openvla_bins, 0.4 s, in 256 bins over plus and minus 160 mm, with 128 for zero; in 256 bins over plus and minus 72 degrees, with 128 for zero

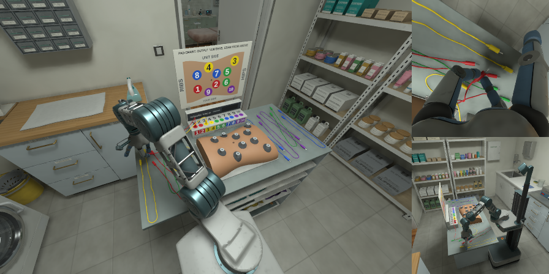R -306 83 791, 7 69 72, -11 -71 69, 6, tips 0 -12 157, 113 0 148, 0 13 157, -112 0 147. Base. Camera 1570, 0 -70 -71

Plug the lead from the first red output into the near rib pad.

98 183 108 128 114 110 0 128 128 128 128 128 128 128 128 128 128 128 128 128 128 128
